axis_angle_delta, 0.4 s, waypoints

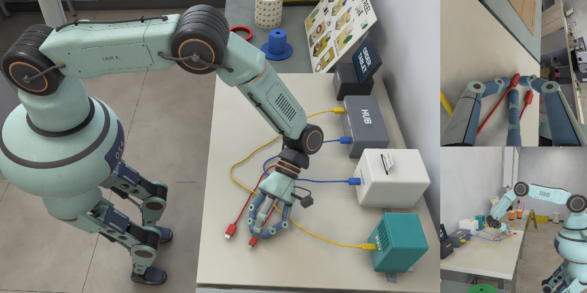R 467 -240 18, -41 -74 -53, -89 19 42, 19, tips 0 -16 146, 16 9 147, -15 10 146. Base. Camera 434 -619 812, -7 63 -78, 100 5 -5

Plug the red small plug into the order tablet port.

position: -0.2 0.0 -0.1; rotation: 0.79 0.55 -0.27 0.3; gripper: 0.6; thumb: 0.0 0.5 0.0; index: -0.5 -0.3 0.0; middle: 0.5 -0.4 0.0
